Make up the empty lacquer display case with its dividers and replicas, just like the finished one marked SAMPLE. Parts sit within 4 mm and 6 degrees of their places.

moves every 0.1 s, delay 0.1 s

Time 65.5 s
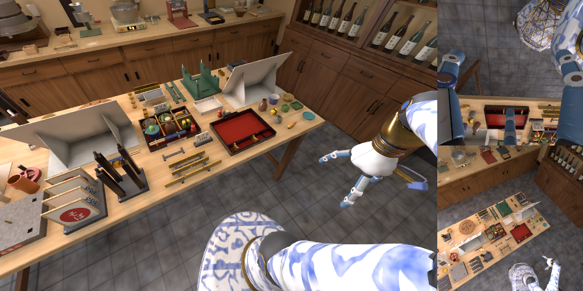C551 R593613311500600501400500498142t500418647i571541647m429541647e547533246

hold
R500498500
R500492500e500492500
R500485500e500483500
R500479500e500479500
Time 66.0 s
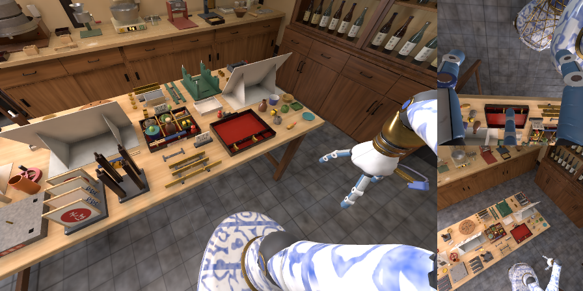C551 R593612311500600501400500498142t500418647i571541647m429541647e547533246

R500474500e500480499
R500475500e500480499
R500479500e500480500
R500480500e500480500
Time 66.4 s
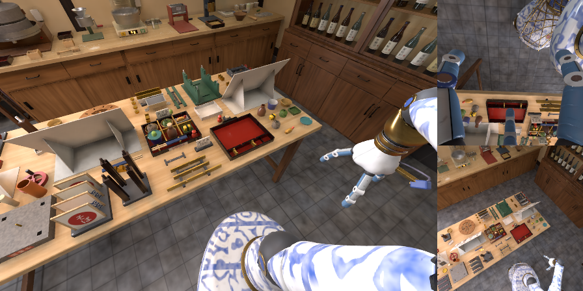C551 R593611311500600501400500498142t500418647i571541647m429541647e547533245

R500480500e500480500
R500481500e500480501
R500480500e500480501
R500480500e500480500
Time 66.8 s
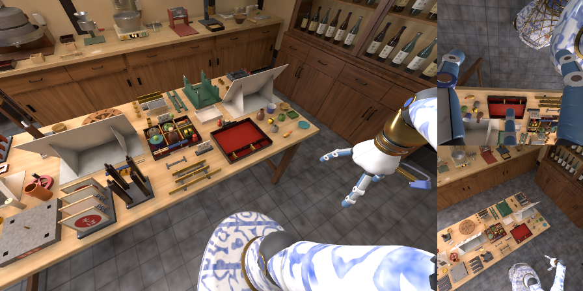C551 R593611311500600500400500498142t500418647i571541647m429541647e547533245

R500483500e500480501
R500489500e500481502
hold
hold
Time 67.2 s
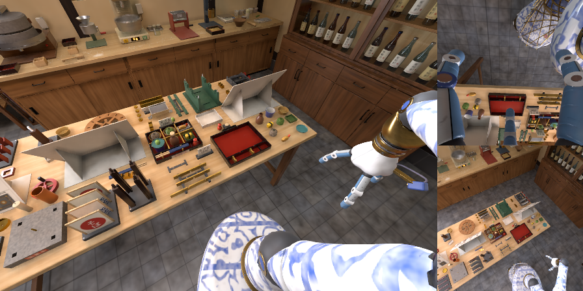C551 R593613311500600500400500498142t500418647i571541647m429541647e547533246

hold
hold
hold
hold
R501498501500502500500
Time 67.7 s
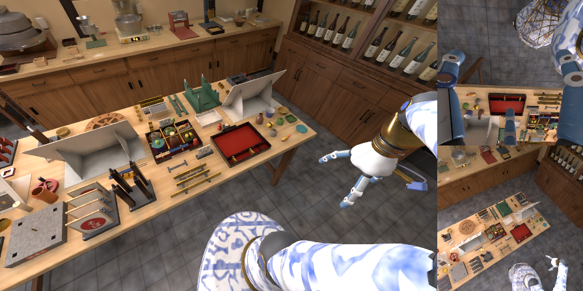C551 R593613311500600501400500498142t500418647i571541647m429541647e547533246

R502497502500506499500
R503496504500510497500e492498508
R505496506500515496500e487497514
R507496508500519496500e488496518
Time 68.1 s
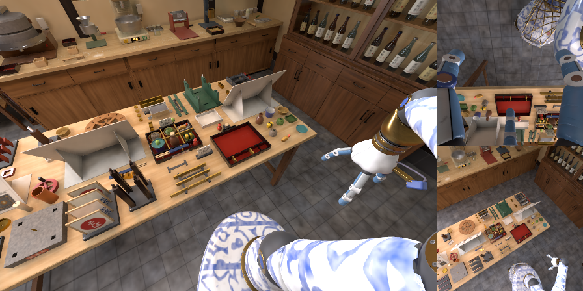C551 R594611313503600500401503513142t500418647i571541647m429541647e543532250

R509498510500523496500e490496521
R510501512500526497500e492497525
R511505513501527498500e496499527
R512509513501528499500e501500526
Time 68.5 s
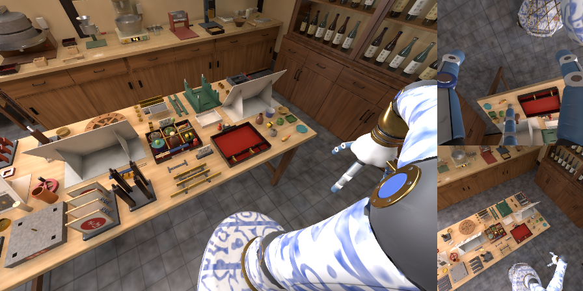C551 R599612318507600498414507550142t500418647i571541647m429541647e540531261

R513512512501528500500e507500525
R513514511502526501500
R512515510502524502500
R511513508502521502500e514503513
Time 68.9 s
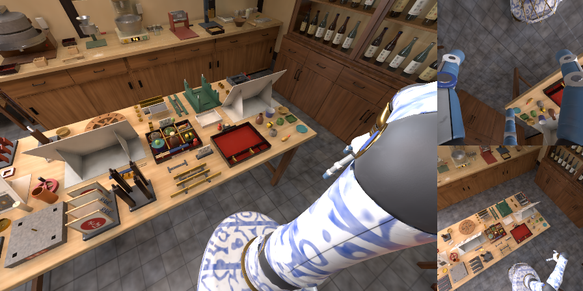C551 R604618323504600497441505580142t500418647i571541647m429541647e545531271

R509512506503518502500e515503508
R508510504503515503500e512503505
R505506503502510502500e509502504
R502502502
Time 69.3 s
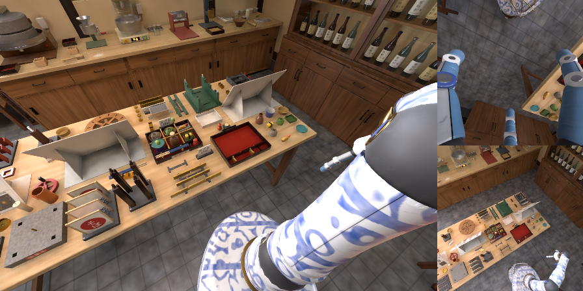C551 R608622325500600500460500592142t500418647i571541647m429541647e550533274

R500500500500501500500
hold
hold
hold
R500500500 B501498501
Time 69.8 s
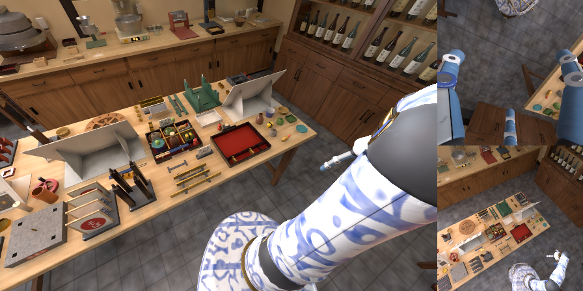C551 R608623325500600500461500592142t500418647i571541647m429541647e550533274

B502493502
B503488504
B505484506
B506479507
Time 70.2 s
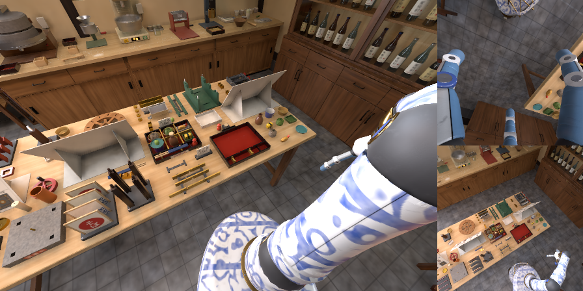C551 R608623325500600500461500592142t500418647i571541647m429541647e551533275

B508474509
B509469510
B510464512
B512460513
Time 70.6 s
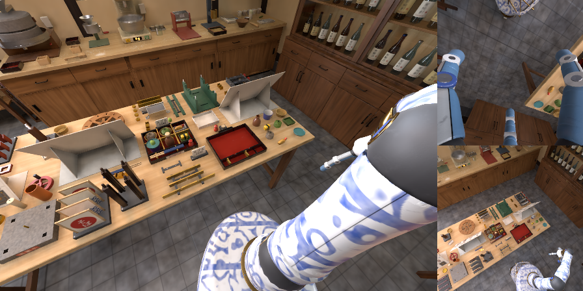C551 R608623325500600500461500592142t500418647i571541647m429541647e553533275

B514457514
B514453516
B515449517
B517446518
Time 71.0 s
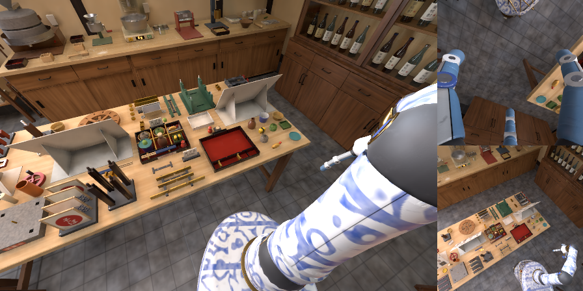C551 R608623325500600500461500592142t500418647i571541647m429541647e553533275

B518443519
B518441520
B519439521
B520436522
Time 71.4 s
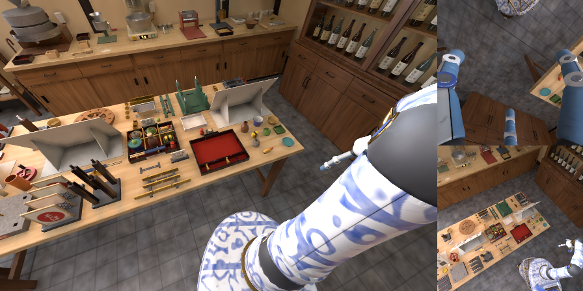C551 R608623326500600500461500592142t500418647i571541647m429541647e554533276

B520435522
B520434522
B520434522
R500500500 B521433522
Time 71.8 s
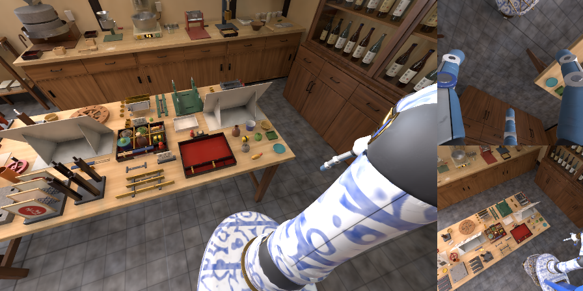C551 R608623325500600500461500592142t500418647i571541647m429541647e554533276

B521433522
B520433523
B520434523
B520435522
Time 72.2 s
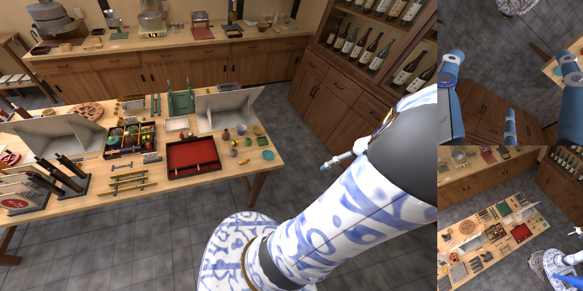C551 R608623325500600500461500592142t500418647i571541647m429541647e554533276

B519438521
B519440520
B518441519
B517444519
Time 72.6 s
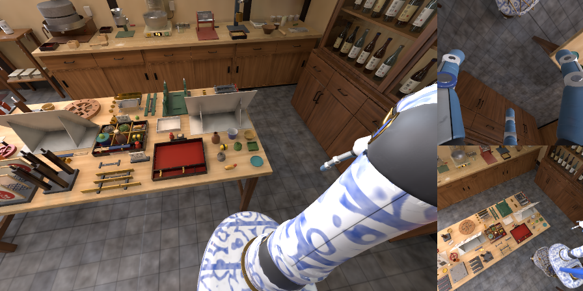C551 R608623325500600500461500592142t500418647i571541647m429541647e553533275

B517446518
B515450517
B514454516
B513457514
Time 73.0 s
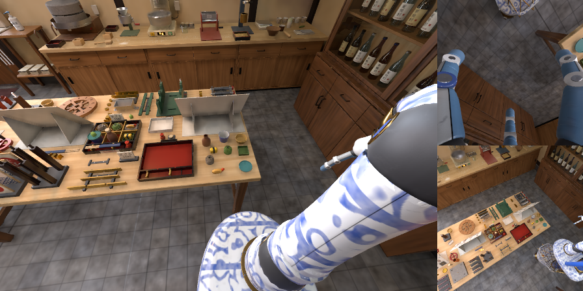C551 R608623325500600500461500592142t500418647i571541647m429541647e552533275

B512461513
B510466512
B509470510
B507475508
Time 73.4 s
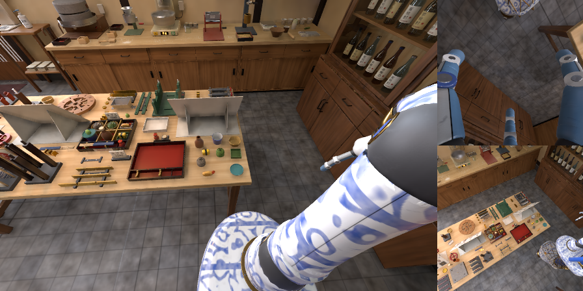C551 R608623325500600500461500592142t500418647i571541647m429541647e552533275

B506479507
B505484505
B503490503
B501495502
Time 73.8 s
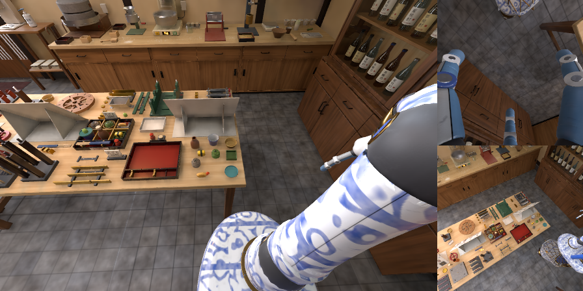C551 R608623325500600500461500592142t500418647i571541647m429541647e550533274

B500497502
B500496506
B500492512
B500488517
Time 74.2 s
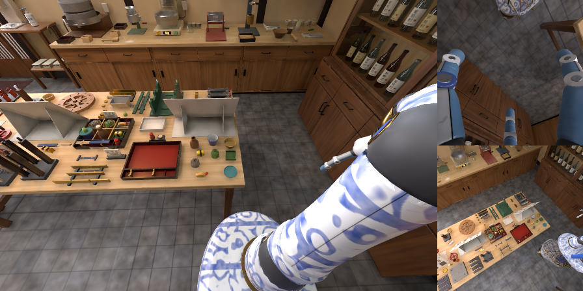C551 R608623325500600500461500592142t500418647i571541647m429541647e551533274

B501483523
B501479530
B501475536
B501471541
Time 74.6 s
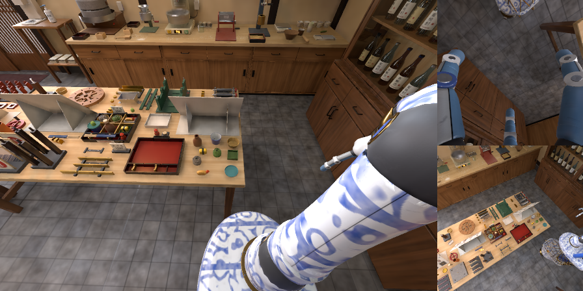C551 R608623325500600500461500592142t500418647i571541647m429541647e552533274

B501467546
B501464551
B502460555
B503457559
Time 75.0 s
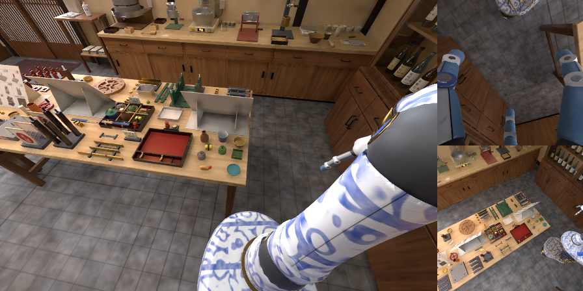C551 R608623325500600500461500592142t500418647i571541647m429541647e552533275

B503455564
B503452568
B503450570
B503449572
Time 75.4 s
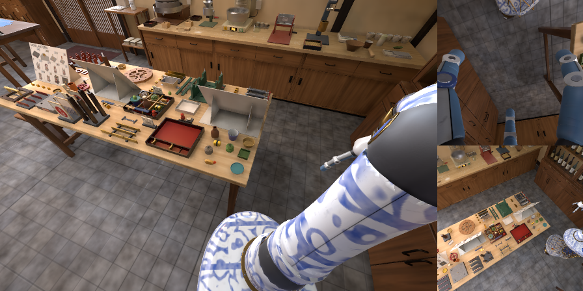C551 R608623325500600500461500592142t500418647i571541647m429541647e553533275

B504447575
B504446576
B504445577
B504444578
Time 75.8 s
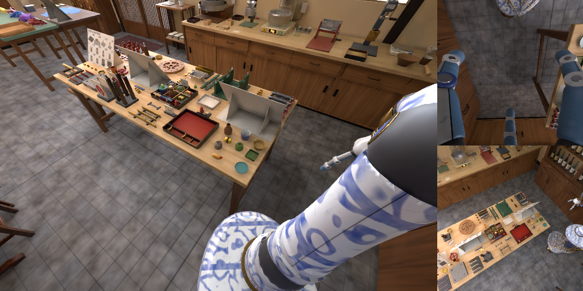C551 R608623325500600500461500592142t500418647i571541647m429541647e553533275

B504444578
B504444578
B503445577
B503447576
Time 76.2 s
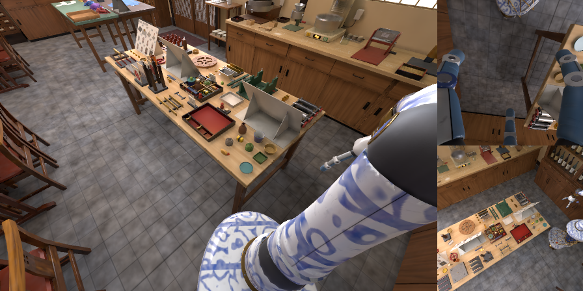C551 R608623325500600500461500592142t500418647i571541647m429541647e553533275

B504448574
B504448572
B503450569
B503453566
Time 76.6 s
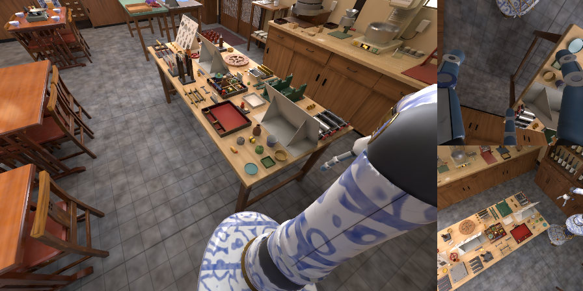C551 R608623325500600500461500592142t500418647i571541647m429541647e552533275

B503456562
B502459558
B501462553
B501465549
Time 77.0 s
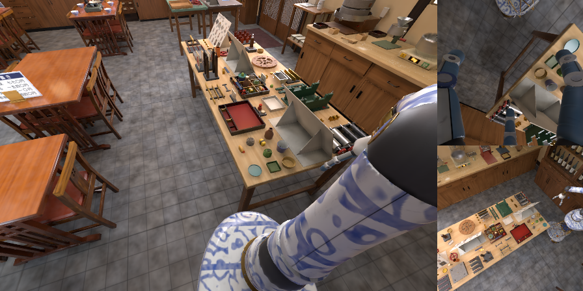C551 R608623325500600500461500592142t500418647i571541647m429541647e552533275

B502468545
B501472539
B501476533
B501480528
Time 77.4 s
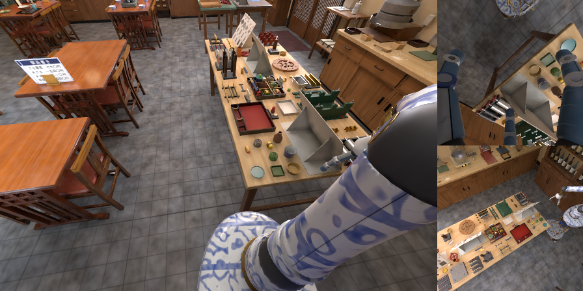C551 R608623325500600500461500592142t500418647i571541647m429541647e551533274

B500485522
B500490515
B500494509
hold
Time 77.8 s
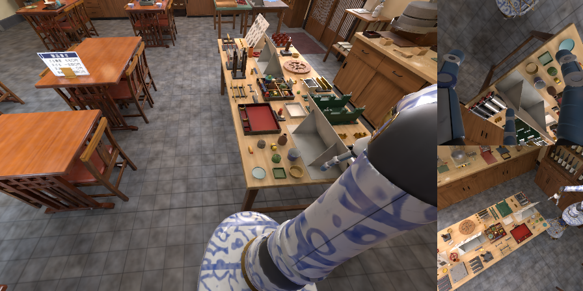C551 R608623325500600500461500592142t500418647i571541647m429541647e551533275

hold
hold
hold
hold
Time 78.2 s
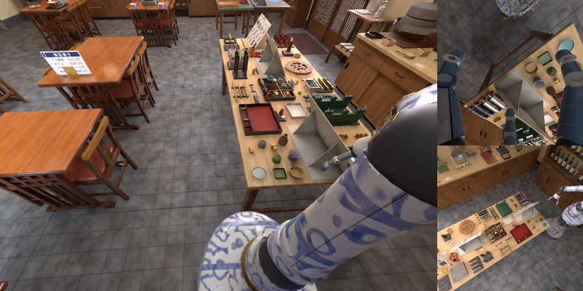C551 R608623325500600500461500592142t500418647i571541647m429541647e550533274

B500499500
B500497500
B500494500
B500490500
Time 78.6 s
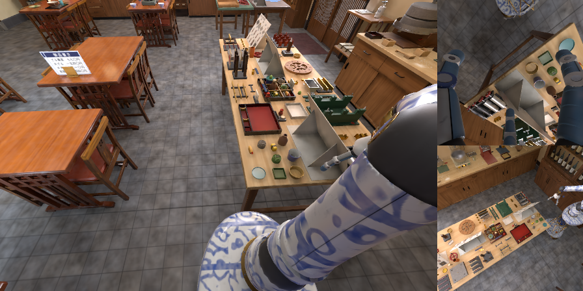C551 R608623325500600500461500592142t500418647i571541647m429541647e551533274

B501487501
B501484501
B500480500
B500477500
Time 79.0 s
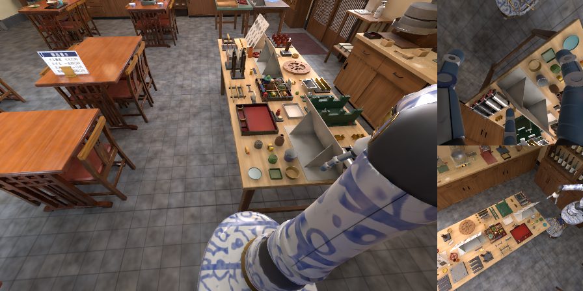C551 R608623325500600500461500592142t500418647i571541647m429541647e551533274

B501474501
B501472501
B501469500
B501466500
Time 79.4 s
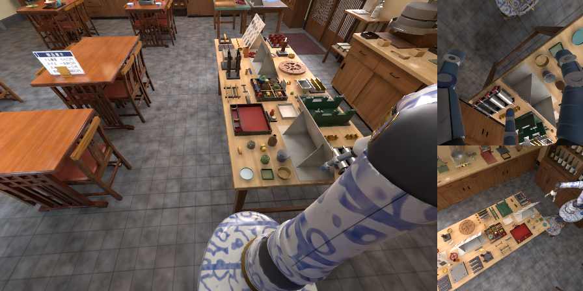C551 R608623325500600500461500592142t500418647i571541647m429541647e551533274

B501463501
B502460501
B502458501
B501456501
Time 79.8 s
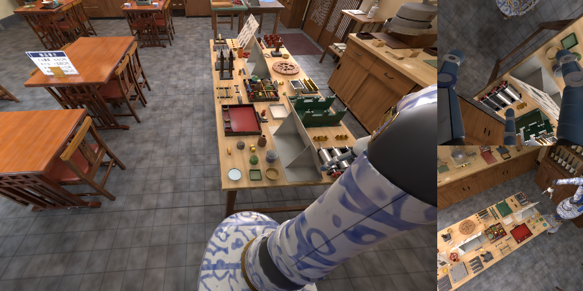C551 R608623325500600500461500592142t500418647i571541647m429541647e550533274

B501454501
B502453501
B502450501
B502448501
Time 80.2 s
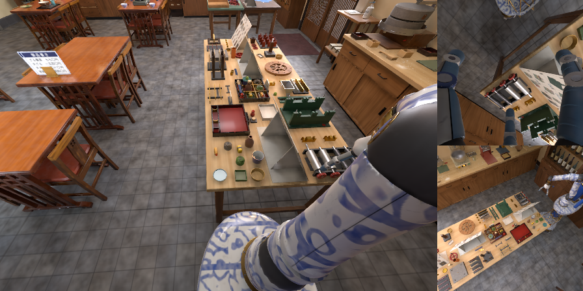C551 R608623325500600500461500592142t500418647i571541647m429541647e551533274

B502447502
B501446502
B501445501
B502443501
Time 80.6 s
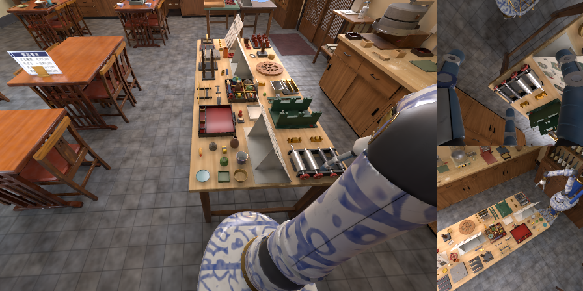C551 R608623325500600500461500592142t500418647i571541647m429541647e551533274

B502442501
B502443501
B502442501
B502442501
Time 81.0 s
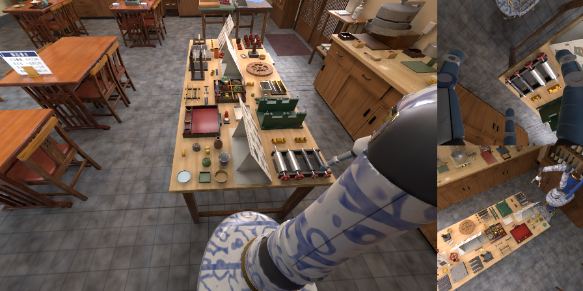C551 R608623325500600500461500592142t500418647i571541647m429541647e551533274

B502442501
B502441502
B502442502
B502443501
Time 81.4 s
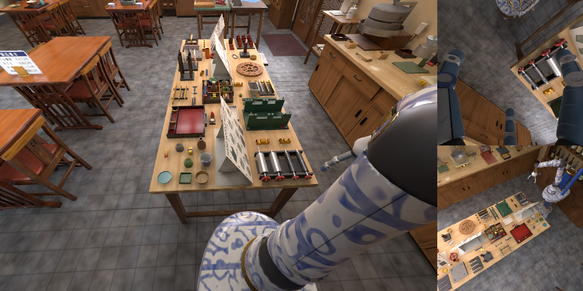C551 R608623325500600500461500592142t500418647i571541647m429541647e550533274

B502443501
B502444501
B501445501
B501447501
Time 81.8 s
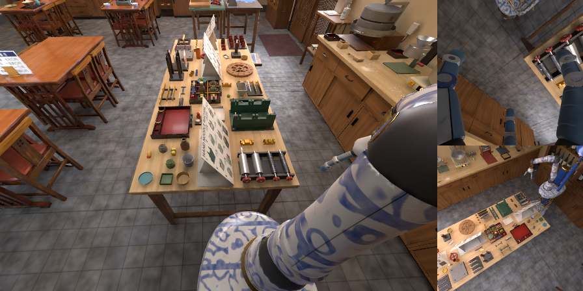C551 R608623325500600500461500592142t500418647i571541647m429541647e550533274

B502448501
B502450501
B502452501
B502453501
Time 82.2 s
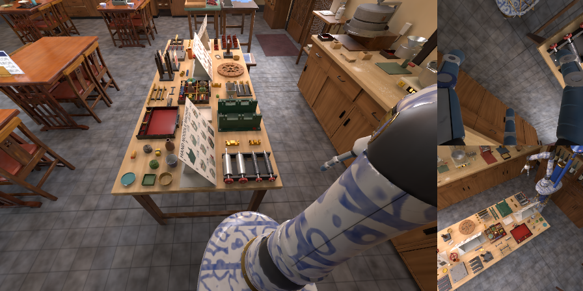C551 R608623325500600500461500592142t500418647i571541647m429541647e550533274

B501455501
B501457501
B501459501
B501462501
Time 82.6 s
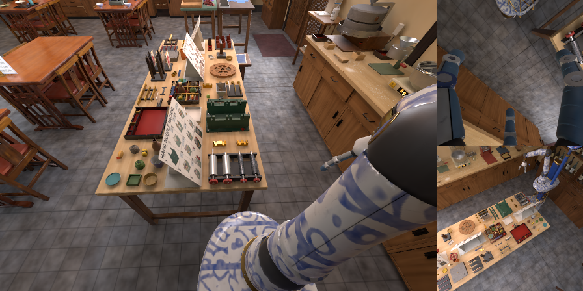C551 R608623325500600500461500592142t500418647i571541647m429541647e550533274

B501465501
B501468501
B501470501
B501473501
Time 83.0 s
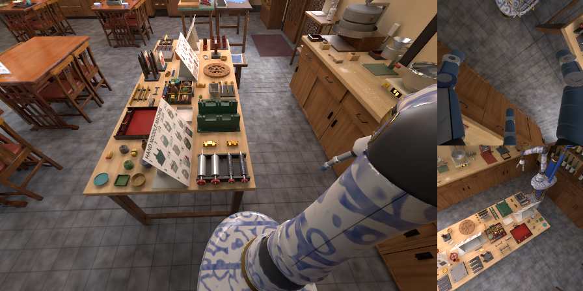C551 R608623325500600500461500592142t500418647i571541647m429541647e550533274

B501477500
B501480500
B501482501
B500485500
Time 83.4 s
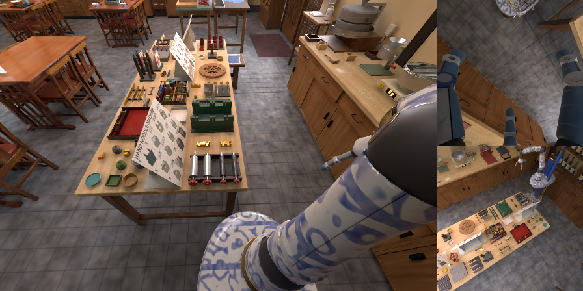C551 R608623325500600500461500592142t500418647i571541647m429541647e550533274

B500489500
B501493500
B500495500
B500498501
